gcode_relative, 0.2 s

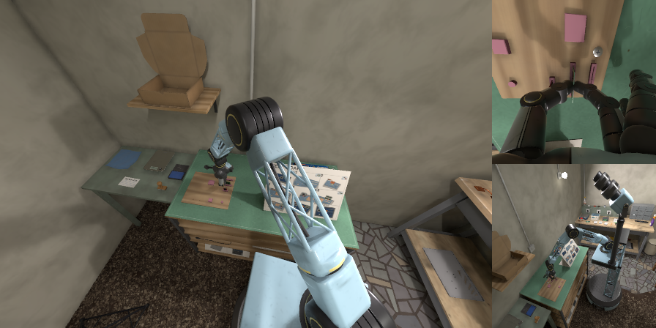R 594 524 876, 9 1 -100, 99 10 9, 0, tips 0 -11 175, 30 105 172, 0 7 177, -30 105 170. Base. Head 15 48. Camera 16 224 1741, 65 17 -74, 26 -97 0

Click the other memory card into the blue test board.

G91 G1 X0.3 Y-0.5 Z10.1 A0.0 B0.0 C0.0 S0.2
M100 (index) 0.0 -3.3 1.3
M100 (ring) 0.0 -4.5 1.3
